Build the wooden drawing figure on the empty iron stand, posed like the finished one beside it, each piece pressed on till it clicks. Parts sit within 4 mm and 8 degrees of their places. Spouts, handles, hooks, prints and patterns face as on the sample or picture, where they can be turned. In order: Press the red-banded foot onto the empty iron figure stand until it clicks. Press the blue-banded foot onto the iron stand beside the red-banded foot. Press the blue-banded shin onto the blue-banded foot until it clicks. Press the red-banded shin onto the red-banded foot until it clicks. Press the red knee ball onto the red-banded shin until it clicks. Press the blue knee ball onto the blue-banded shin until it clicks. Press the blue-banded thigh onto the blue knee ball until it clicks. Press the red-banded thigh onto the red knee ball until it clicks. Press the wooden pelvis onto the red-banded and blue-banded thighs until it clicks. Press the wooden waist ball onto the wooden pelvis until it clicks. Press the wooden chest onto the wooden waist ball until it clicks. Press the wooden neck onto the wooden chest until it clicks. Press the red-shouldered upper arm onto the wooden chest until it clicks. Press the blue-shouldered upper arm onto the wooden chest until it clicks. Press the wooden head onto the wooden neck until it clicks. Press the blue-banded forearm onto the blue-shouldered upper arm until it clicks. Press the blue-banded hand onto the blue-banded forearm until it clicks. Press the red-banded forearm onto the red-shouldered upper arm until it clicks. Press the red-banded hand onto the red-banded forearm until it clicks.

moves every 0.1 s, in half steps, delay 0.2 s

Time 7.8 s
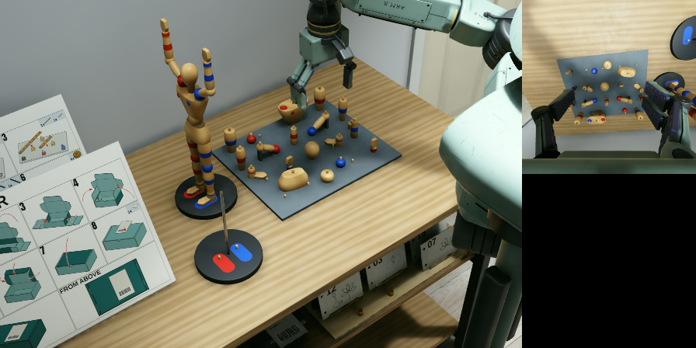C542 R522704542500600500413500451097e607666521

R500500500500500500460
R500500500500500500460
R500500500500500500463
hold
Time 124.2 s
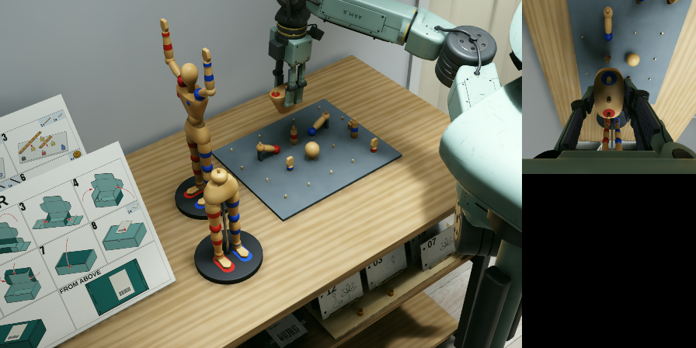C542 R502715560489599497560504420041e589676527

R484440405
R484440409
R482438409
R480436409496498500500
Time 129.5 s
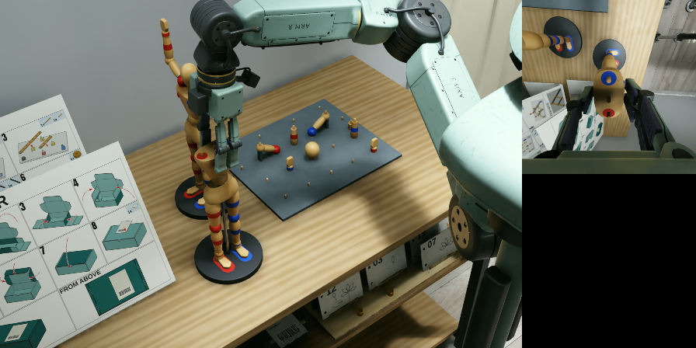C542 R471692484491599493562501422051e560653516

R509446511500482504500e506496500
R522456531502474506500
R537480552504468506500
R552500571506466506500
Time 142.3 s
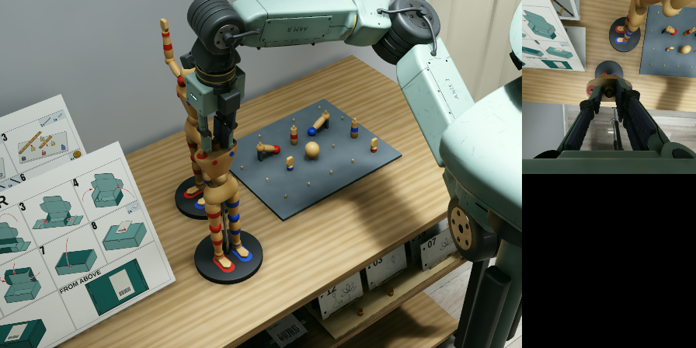C542 R471683484489598514577500563023e554652513

R513478517498472506500
R524488527500468504500
R532498538502466502500
R541506550502464500500
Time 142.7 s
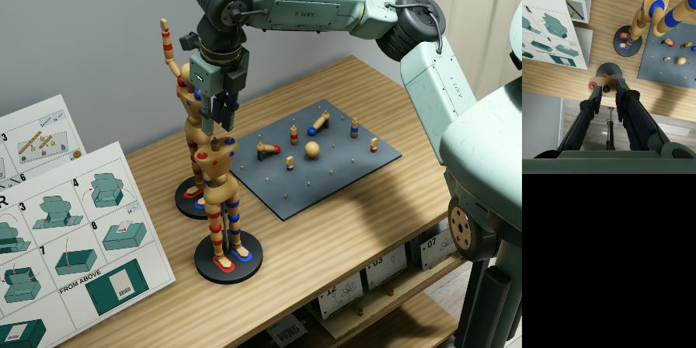C542 R473676487483598511566503575023e559653516

R548516561504464498500
R548524567504464498500e566530524
R546530569504466498500e569522518
R547536577504464496500e565526516
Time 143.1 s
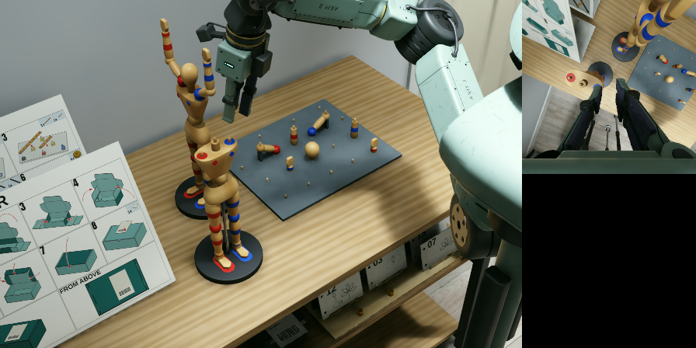C542 R482678499481598508543501590023e572660522

R541544580504464496500e563522510
R535552580504466496500e555530511
R529556578504466496500e547524507
R521562579504466496500e538520504
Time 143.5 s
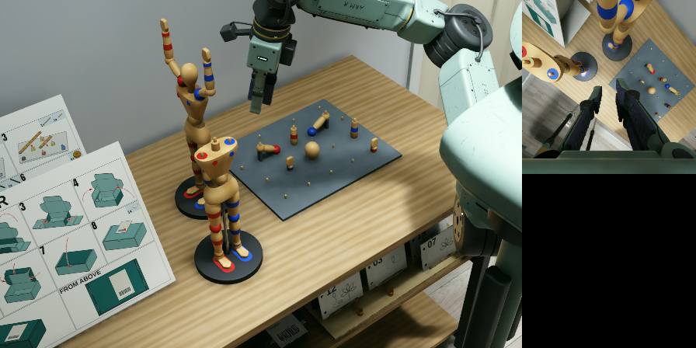C542 R492687515481598506517497598023e585666525

R515566579504466496500
R509568576502466496500
R505570574502468498500
R502572572502468498500
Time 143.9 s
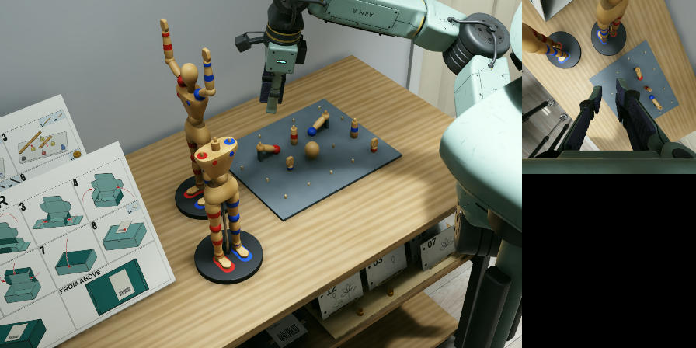C542 R496701533483599503491496600023e591674527

R500574572502468496500
R496574568500468496500
R496576566500468496500
R496576564500468496500
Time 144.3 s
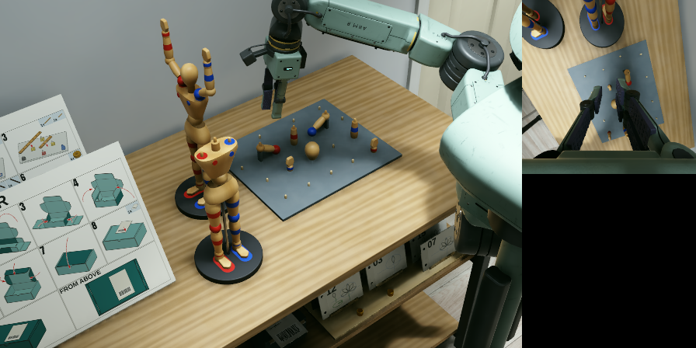C542 R497717549486599499467496594023e589684529

R496570558500470496500
R497564548500476496500
R498552532500484496500
R499536516500490498500
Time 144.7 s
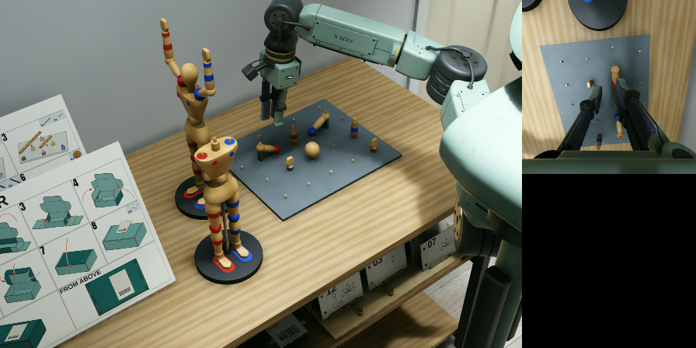C542 R496734562490599494446499584023e582691530

R500522508
hold
hold
hold
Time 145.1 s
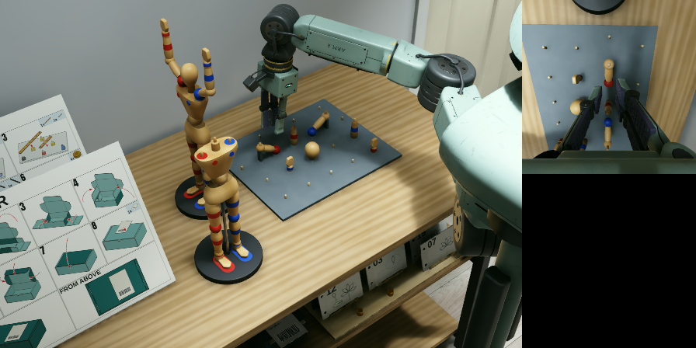C542 R496741566491599493441501581023e581693530

hold
R500500500500500500514
hold
hold
hold
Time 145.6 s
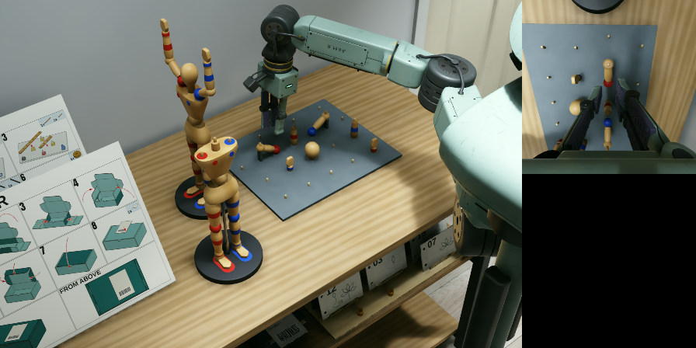C542 R496741566491599493441500581024e581693530

hold
hold
R500506498
R500524498
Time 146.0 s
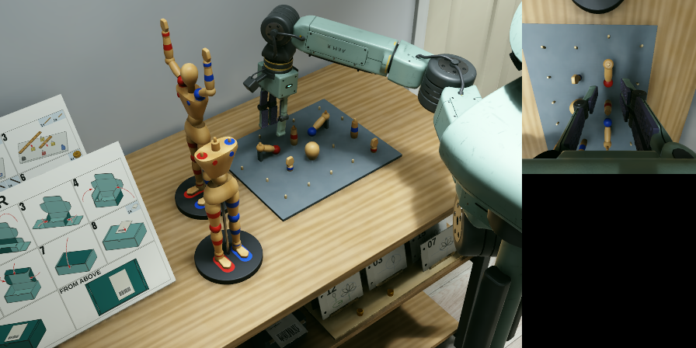C542 R496741566491599493441500581037e581693530

R500544498502500500500
R500558498
R500558498
R500548500
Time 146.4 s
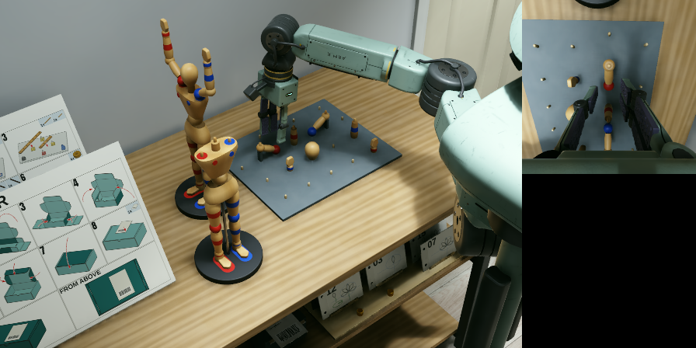C542 R496749565491599494441500581037e582697530

R500532500
R500516500
hold
hold
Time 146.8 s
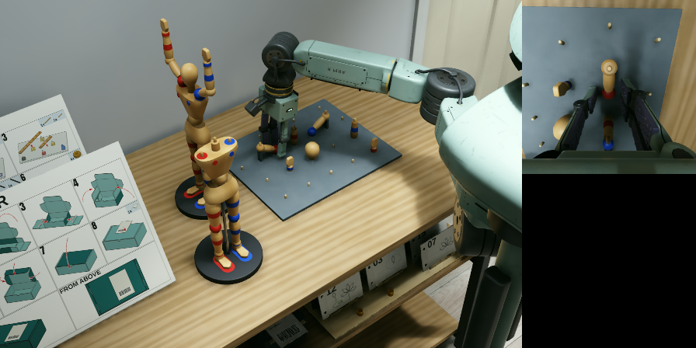C542 R496757565491599494441500581037e582701530

R500500500500502500463
hold
hold
hold
hold
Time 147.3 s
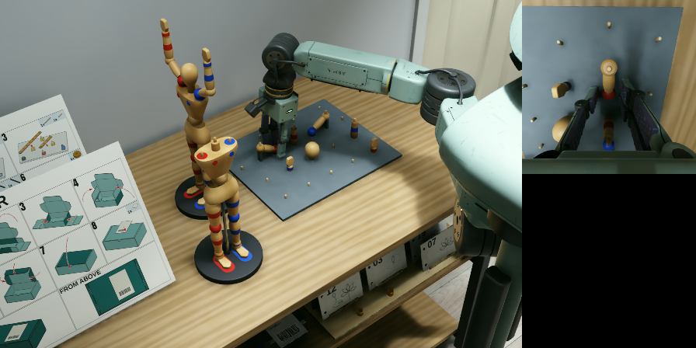C542 R496757565491599494442500581027e582701530

hold
hold
R500488500
R500468500
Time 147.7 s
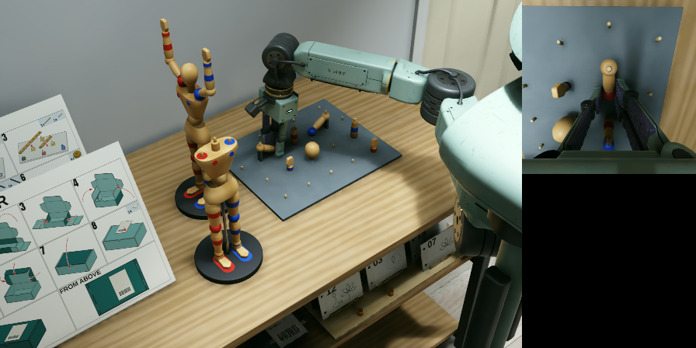C542 R496757565491599494442500581020e582701530

R500444496500498502500
R499424490502498504500
R501414476502498506500
R499410456502498504500
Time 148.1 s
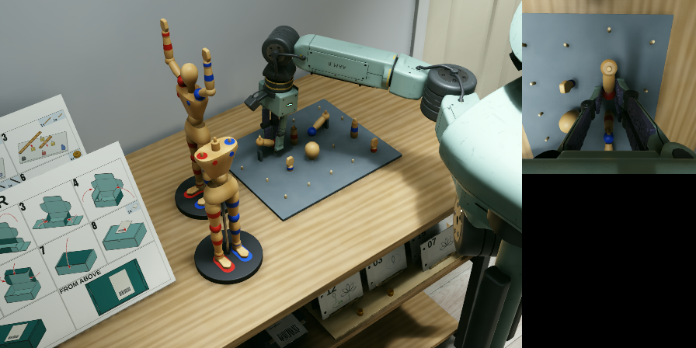C542 R496748565490599495441499581020e584696530

R500412440502498502500e520468497
R500418430500498502500
R497424422
R495426418500500502500
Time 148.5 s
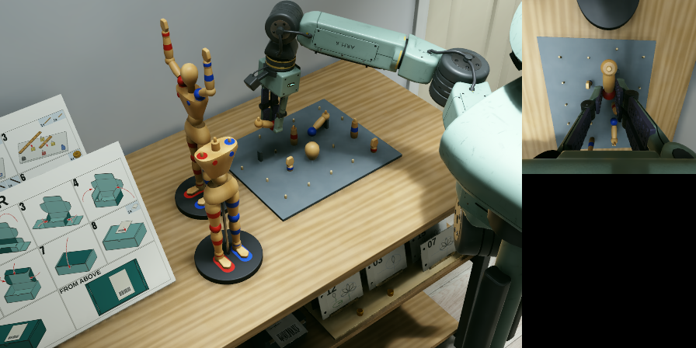C542 R496729554487599497440494580020e588688529

R493430416
R491434414e497444490
R485434413e491430487
R483432415e483440487
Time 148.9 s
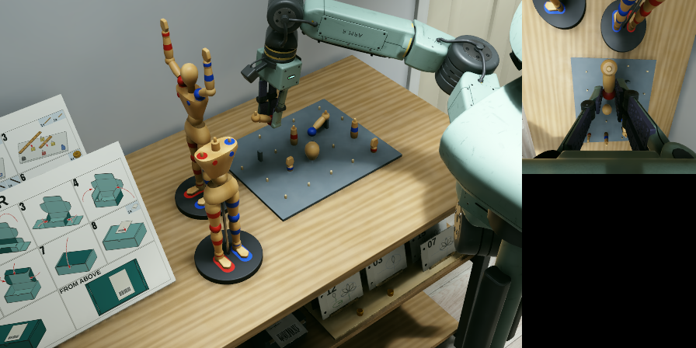C542 R495713536486599498440493580020e589678528

R479432417e473452488
R473432420496498500500
R465430422
R459432426
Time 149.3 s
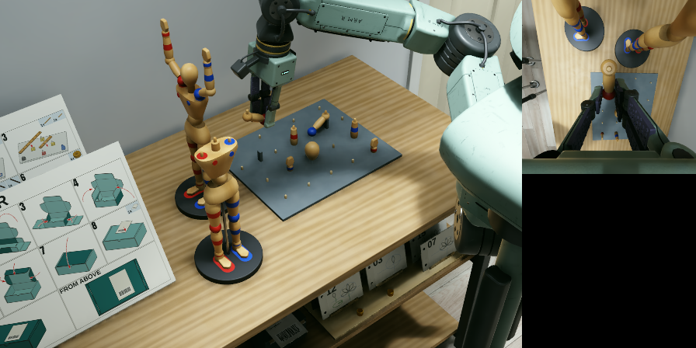C542 R491698518486599497440493580020e583666525

R453434427498500502500e435466482
R450436431498500502500e431470478
R444444429496498498500e424466471
R437454426e418464463
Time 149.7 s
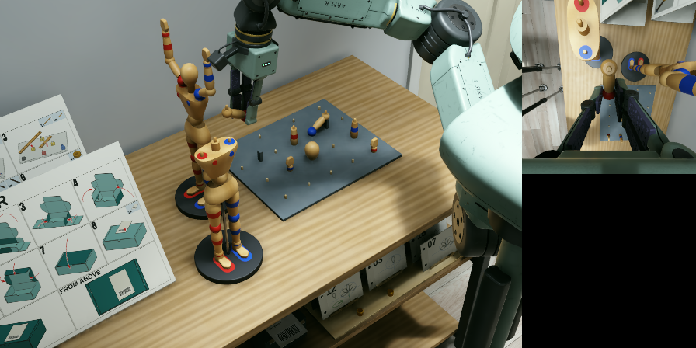C542 R481683502485599496440494580020e569658520

R441474427500498496500
R454500435500496494500
R467516450500496494500
R480526471
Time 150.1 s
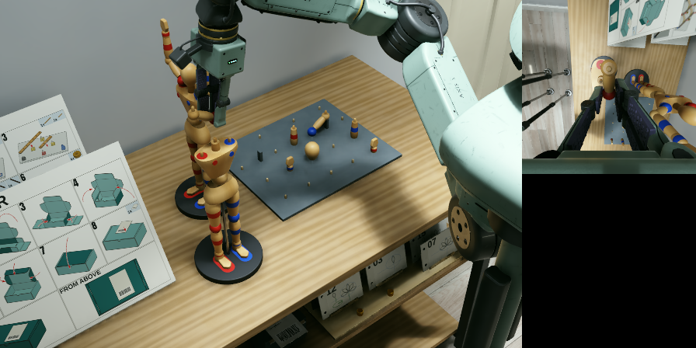C542 R469675486489599494438497579020e553652513

R491522487
hold
R500502500
hold
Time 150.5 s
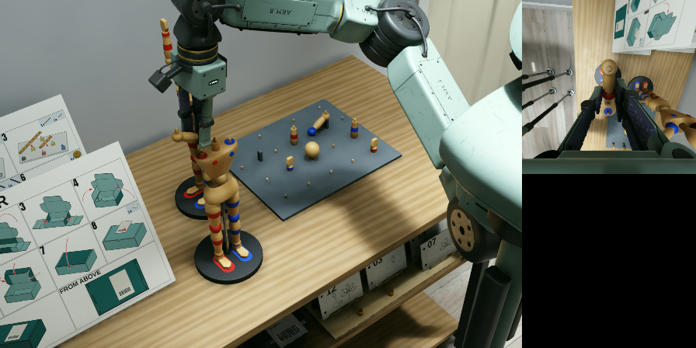C542 R465680480491599494437499578020e549653512

hold
R500504500500502498500
R500512500498504498500
R498514500
R500514500
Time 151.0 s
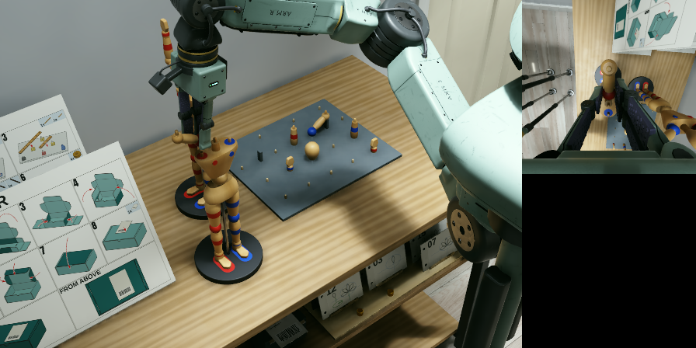C542 R465680480492599494438499578020e549653512

R500512500
R500510500
R500508500
R500508500
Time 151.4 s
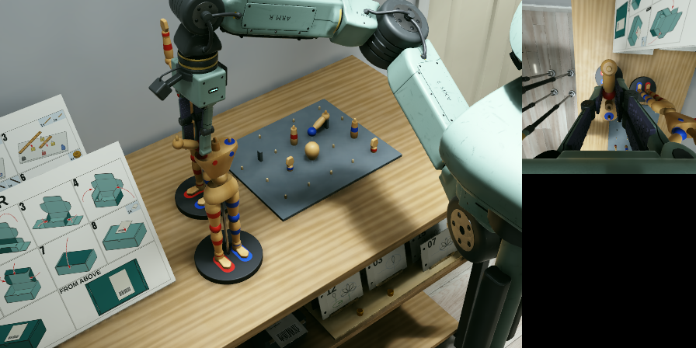C542 R465683480491599493439500579020e550654513

R500508500
hold
hold
R500500500
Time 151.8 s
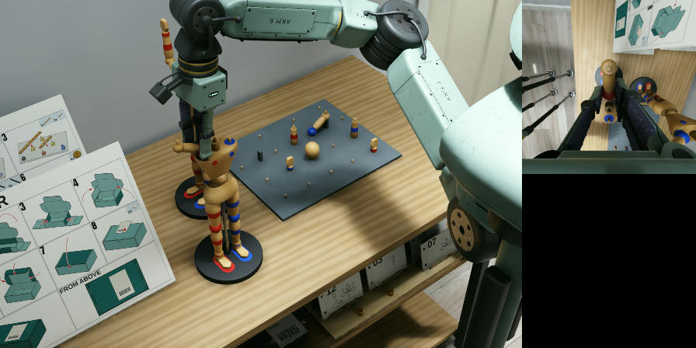C542 R465685480492599494438500579020e550655513

R500508500
R500516500
R500514500
R500512500
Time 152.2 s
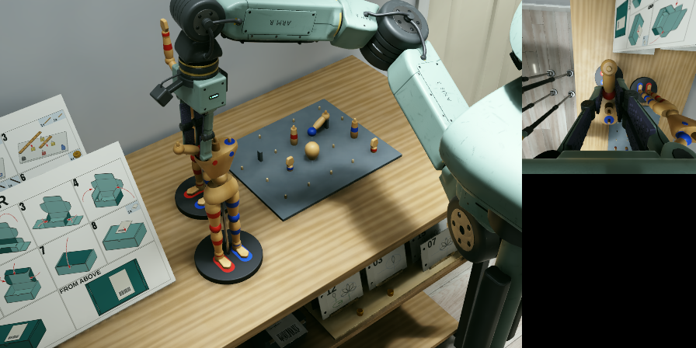C542 R465686480491599493438500579020e550656514

hold
hold
R500506502
R500498502
hold
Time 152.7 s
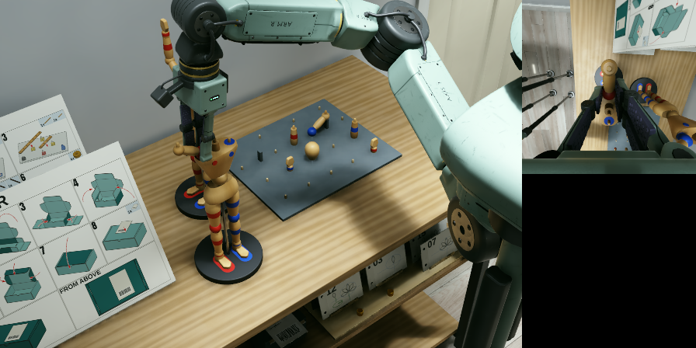C542 R465686480491599493438500579020e550656514

hold
R500498500500500500516
hold
hold
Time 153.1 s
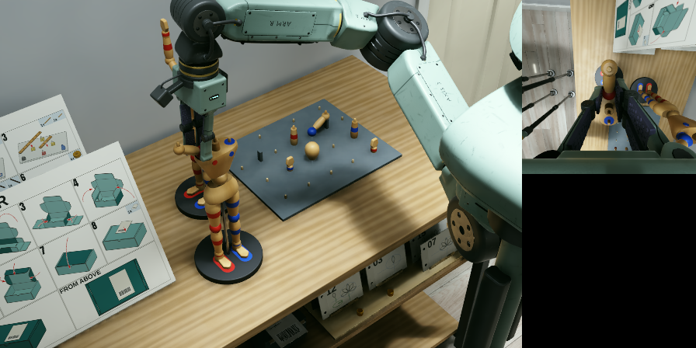C542 R465686480492599493438500579020e550656514

hold
hold
hold
R500496500
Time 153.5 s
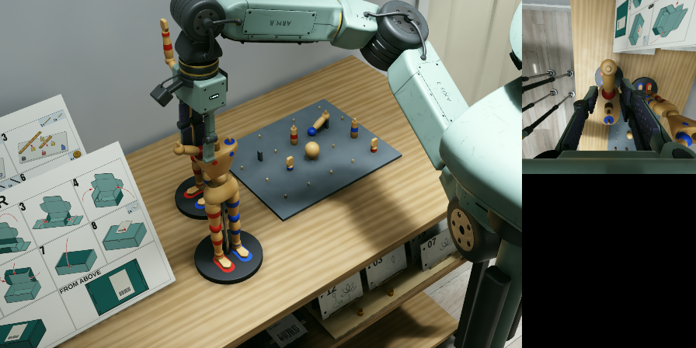C542 R465686480492599493438500579036e550656514

R500480500
R502460500500500502500
R509440509498500504500
R519438523496500504500
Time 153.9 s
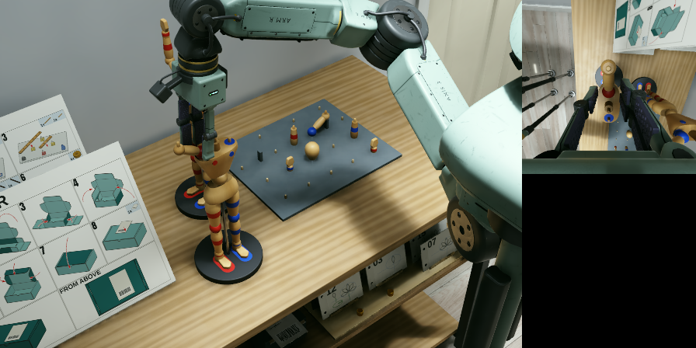C542 R465680480491599493438500579036e550654512

R541468550
R559504573498502502500
R565528584
R563538582
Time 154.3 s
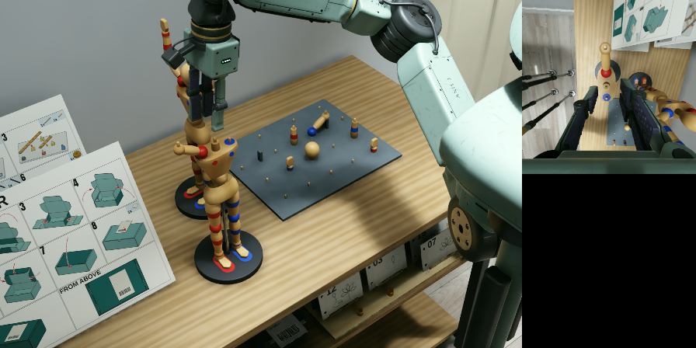C542 R473674490488599491439500579036e559653516

R561544582502502498500
R557544583502502496500
R553546585
R551550585
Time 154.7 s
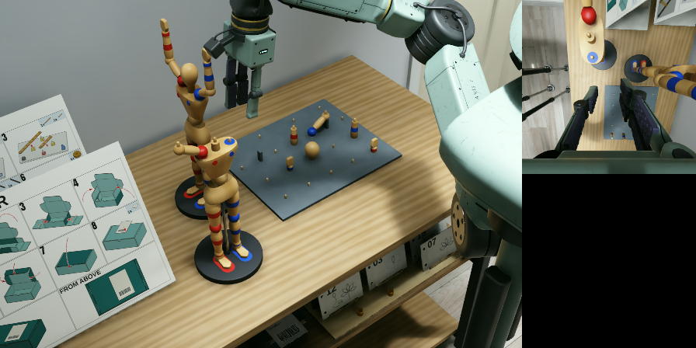C542 R488685511489599492440500580036e575661522

R547550583502502498500e560512504
R545552585e556508501
R544552587e542522505
R540558590
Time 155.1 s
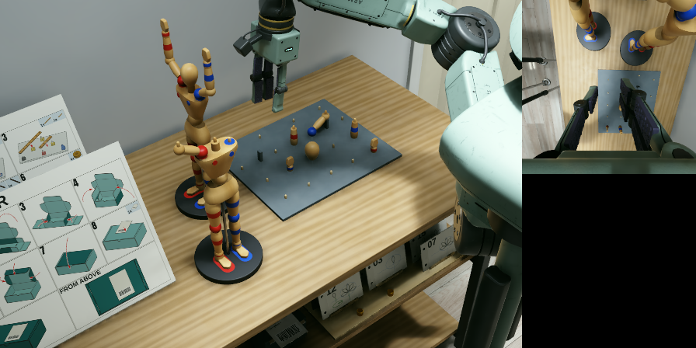C542 R498694527490599492440500580036e588666524

R536558588e532518502
R533558584e526506498
R534560588502502498500e520516501
R529560584
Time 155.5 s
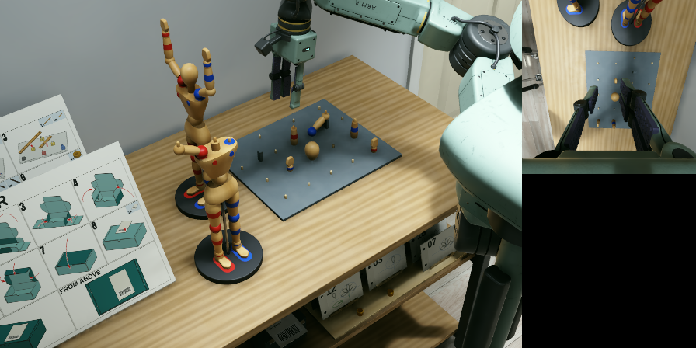C542 R506707547490599492441500580036e595671525

R529564584
R527566582502502500500
R527570580502504500500
R525570575502504498500
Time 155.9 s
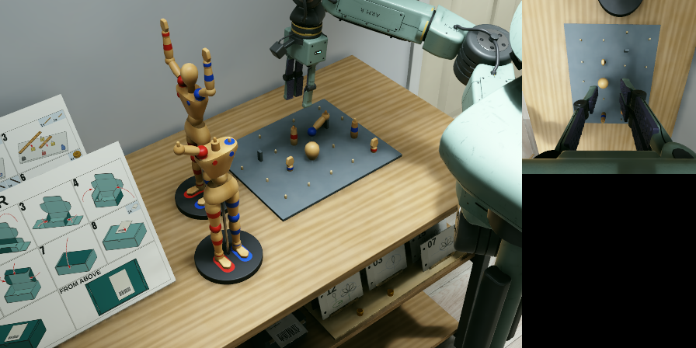C542 R513721565491599492441501581036e596678527

R522568565
R515560549504502498500
R510548529
R505536516502502500500
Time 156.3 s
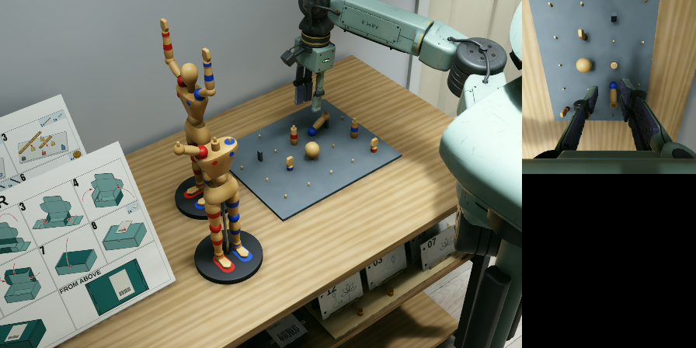C542 R518736580492599493443501582036e593686528

R500518508
hold
hold
hold
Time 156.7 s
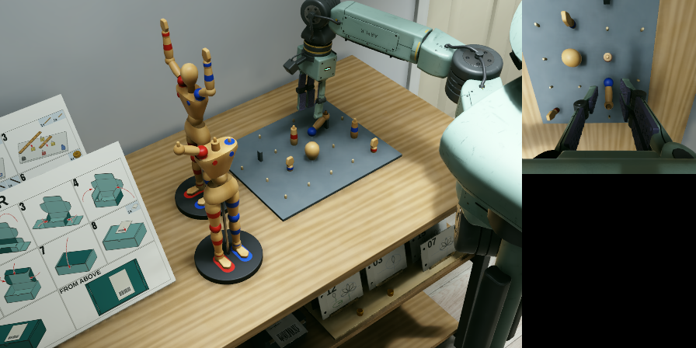C542 R518741582492599494444501583036e593688529

R502520498502498500500
R502542496502496502500
R500558498500496502500
R500558500
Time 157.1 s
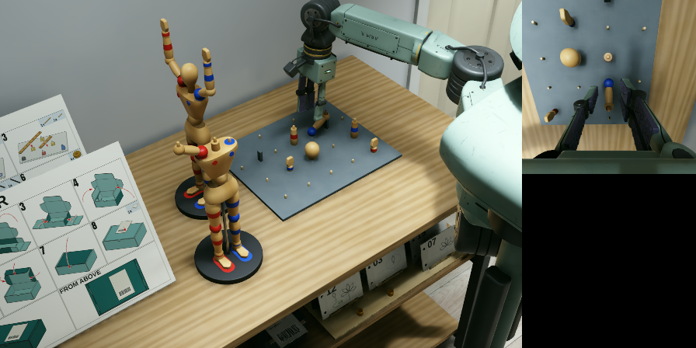C542 R519745581492599495443500582036e594690529

R500548500
R500534500
R500518500
hold
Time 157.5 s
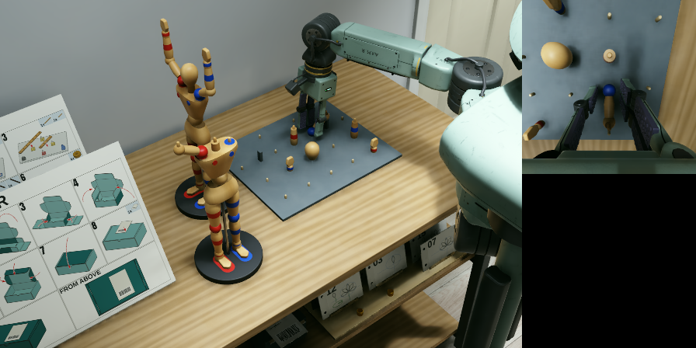C542 R519756581491599494442500581036e595696529

hold
hold
R500500500500500500464
hold
hold
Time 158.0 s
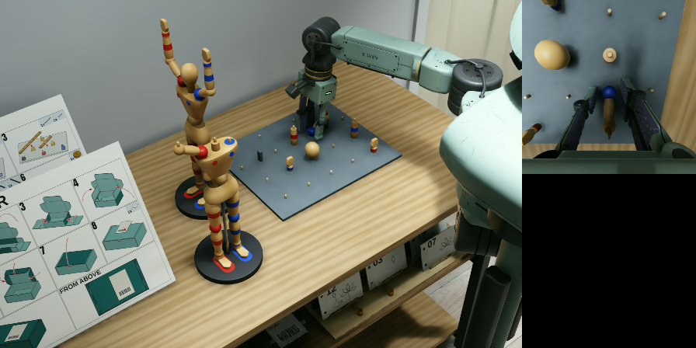C542 R519757581491599494442500581036e595696529

hold
hold
hold
hold
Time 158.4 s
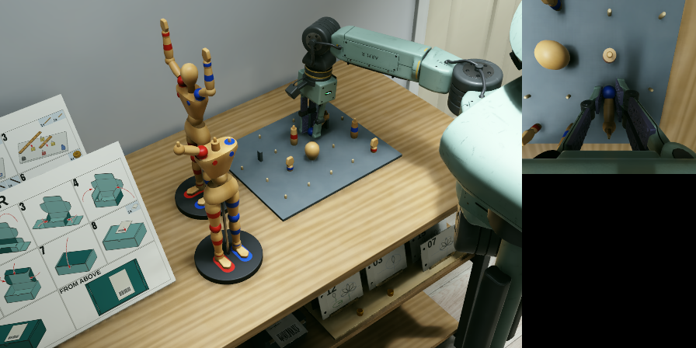C542 R519757581491599494442500581021e595696529

hold
R500488500
R500470500
R498448492
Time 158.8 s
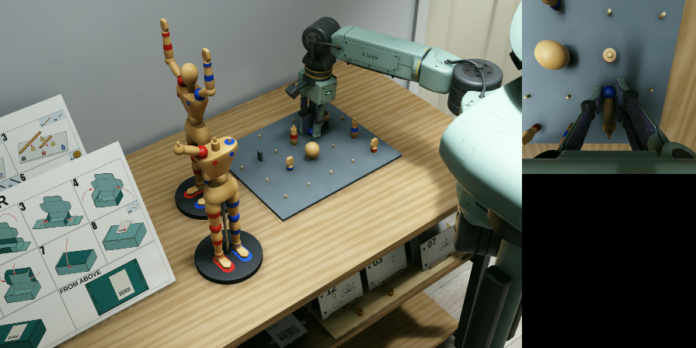C542 R519756581491599494442500581020e595696529

R493428482502498500500
R486420467
R479416447502498500500
R476420433
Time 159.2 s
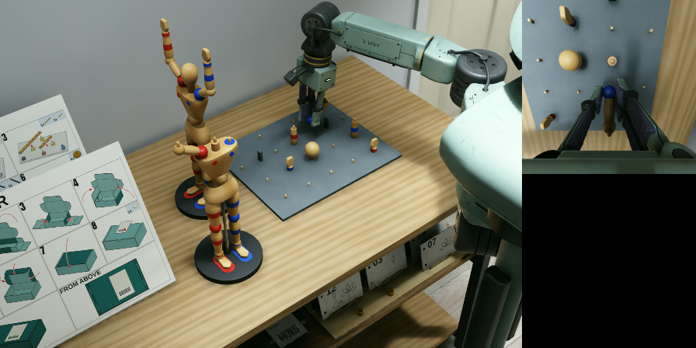C542 R517742577491599495441498581020e596688528

R471424428
R469426424
R467428422500502502500
R467428420
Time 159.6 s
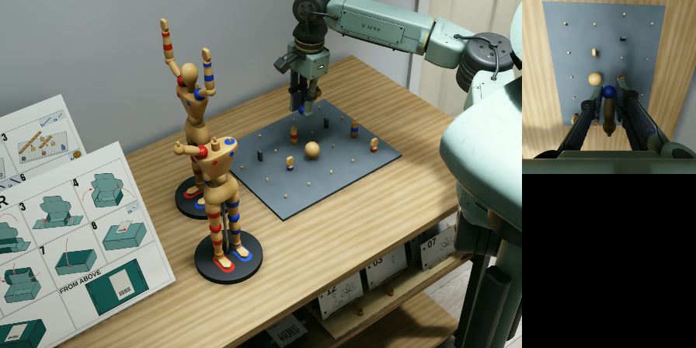C542 R511725562491600496441498581020e597679527

R467432422
R465432426
R465430426
R465428424498500502500
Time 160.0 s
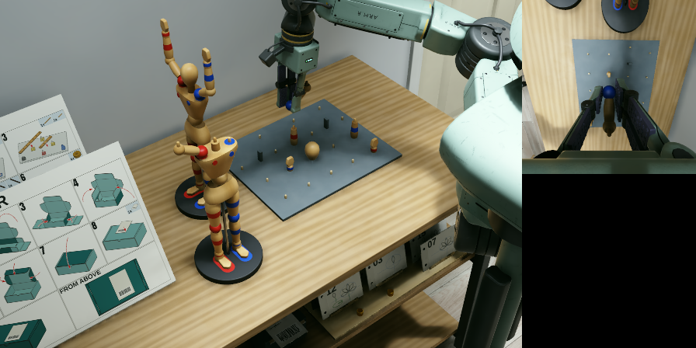C542 R504709545490599497442497581020e594670525

R463428424
R465430426496500502500
R463430424496498502500
R461434424498498502500
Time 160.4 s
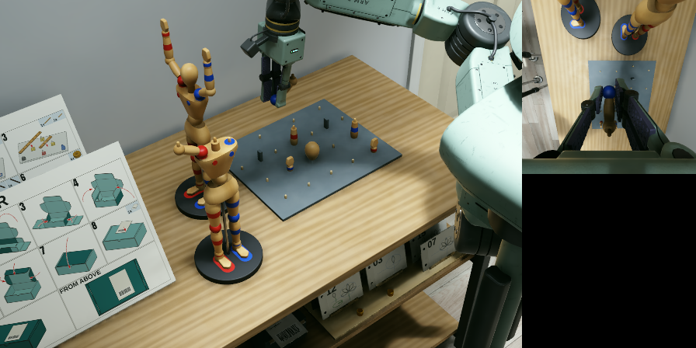C542 R496693528489599496442497581020e588661522

R459440420
R459448414498498500500
R458460410498496498500
R460474410498496498500e435496492
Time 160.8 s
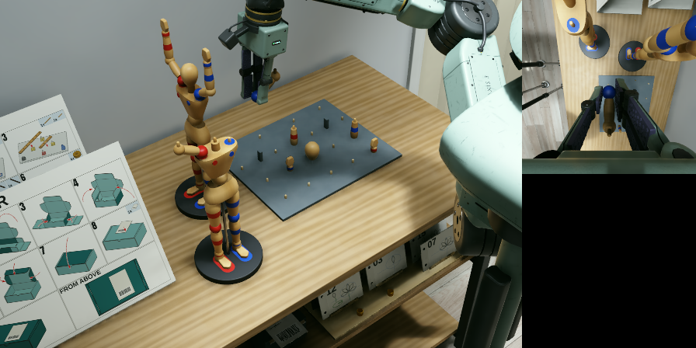C542 R487680511489599495441497580020e578652518

R465490420500496496500e438508496
R472506440
R484514461
R493514478498500500500
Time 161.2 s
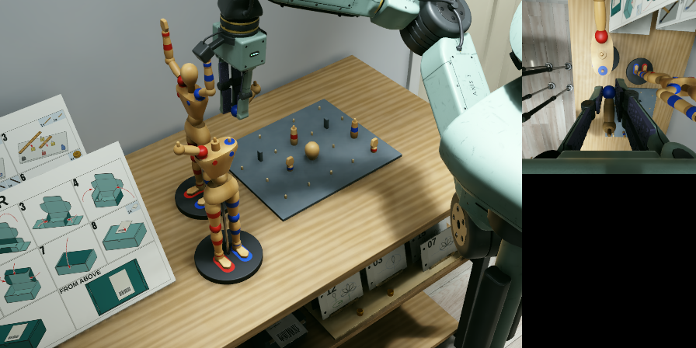C542 R480677494491599495438499579020e566651516

R498510492
hold
hold
hold
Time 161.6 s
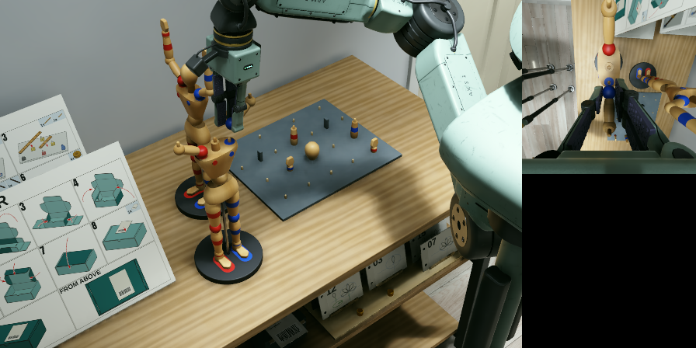C542 R479679491491599494438499579020e565652516

R494506496504500496500
R488512493506500494500
R490514493
R496514496
R500514500
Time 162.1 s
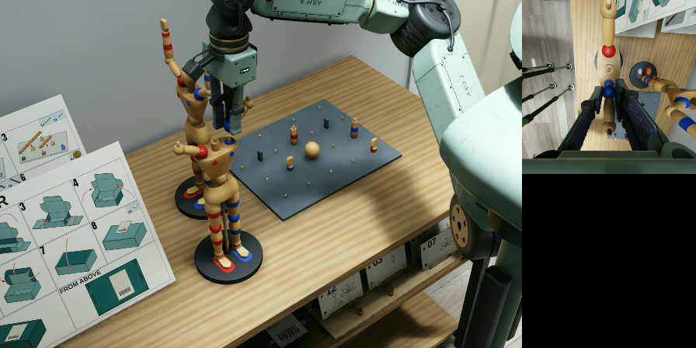C542 R477681490494600496438499579020e562651515

R500510500
R500508500
R500510500
hold
